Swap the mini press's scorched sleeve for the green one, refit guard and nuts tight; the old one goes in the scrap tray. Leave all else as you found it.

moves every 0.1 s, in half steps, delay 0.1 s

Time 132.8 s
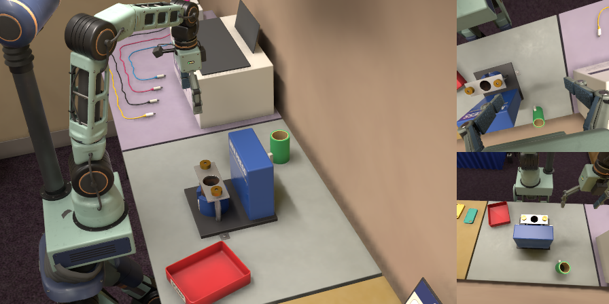C537 R459755655500600500472500596138e413664583

hold
B495502500
B484505500
B473509500
B470510500
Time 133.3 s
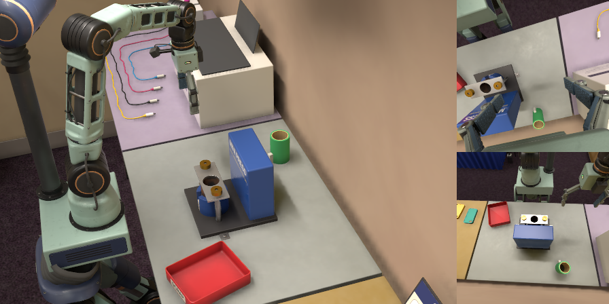C537 R453755655500600500472499596138e407664583

B480507500
hold
hold
hold
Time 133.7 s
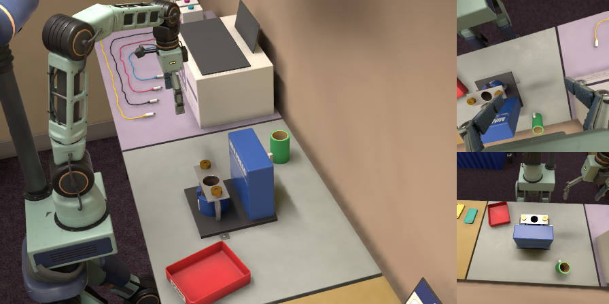C537 R447755656500600500472500596138e401664583

hold
hold
hold
R508502481500524500460
R515504458500552500460
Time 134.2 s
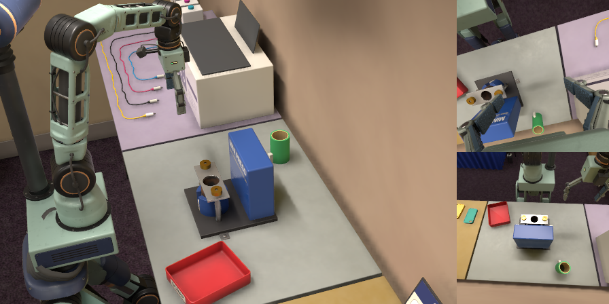C537 R447755655500600500475500597138e401664583

R525504437500578500460
R529506424500594500460
R531506420500600500464
R531506418498604500500
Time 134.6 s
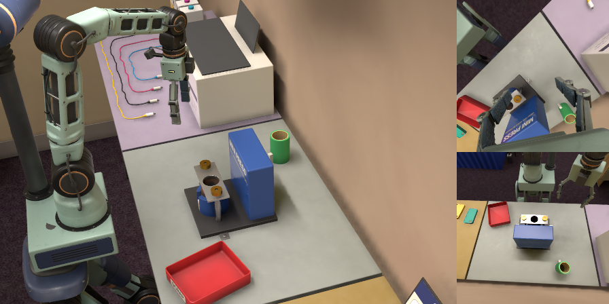C537 R453756641500600501535499594094e393663579

R531506418498604500500
R531508424498596500500
R525506437498580500500
R517504456498556500500
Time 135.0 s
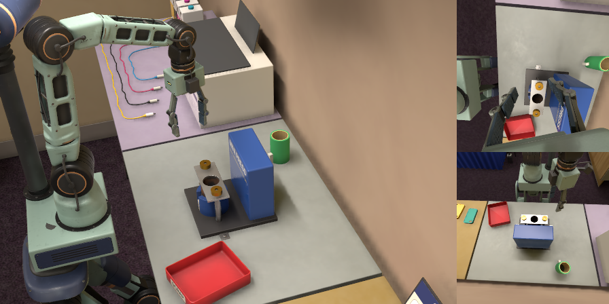C537 R460758624500600501590500544079e390663577

R508500479500528498500
R503500494
R500500500498500500500
hold
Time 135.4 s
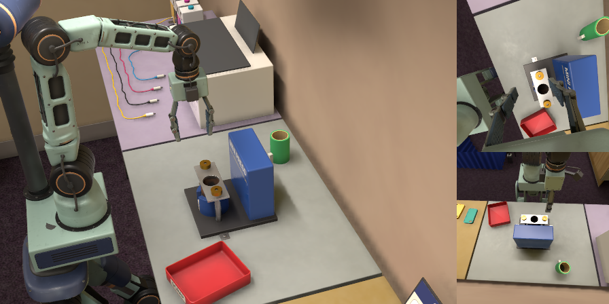C537 R462758620500600501596500526079e389663577

R500500500500500500500
hold
R500502500500504500468
R506516501500524500500
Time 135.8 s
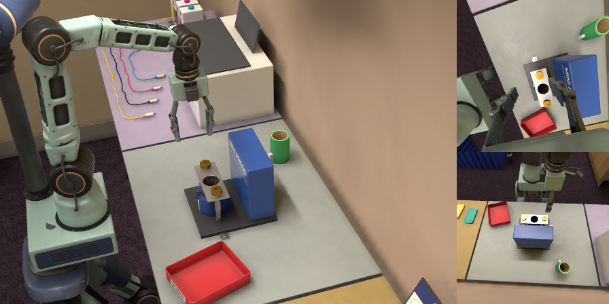C537 R462758620500600500597500525079e389663577

R510534501500548500500
R514548502500570500500
R516554502500584500500
R518558502500590500500
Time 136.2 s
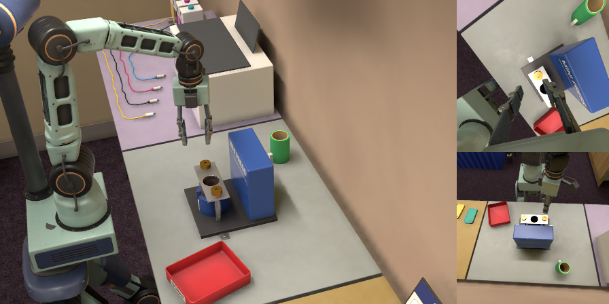C537 R464766620500600500599500485047e396663578

R518558502500588498500
R514546502500572498500
R508532501500554498500
R506516501500530498500
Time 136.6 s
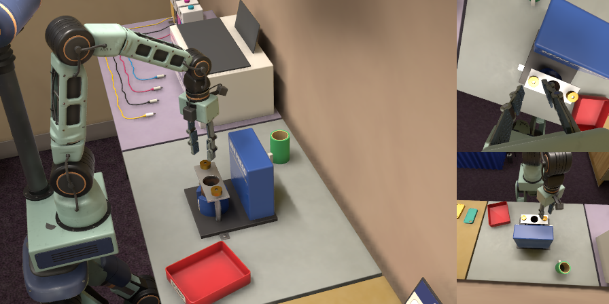C537 R468777620500600500574500432047e404664579

hold
R500500500
hold
R500502500
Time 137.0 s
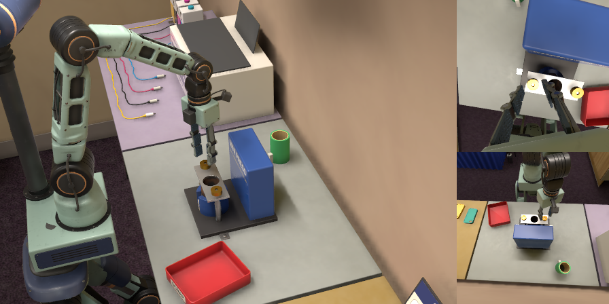C537 R468778620500600500568500426047e404664579

R500514500
R500526498
R500530498
R500526500
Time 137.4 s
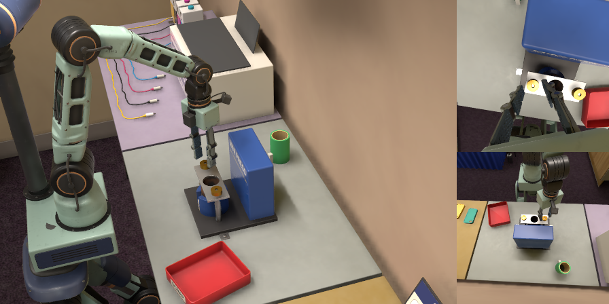C537 R468782620500600500568500426047e407665579

R500514500
R500504500
hold
R500500500500500500460
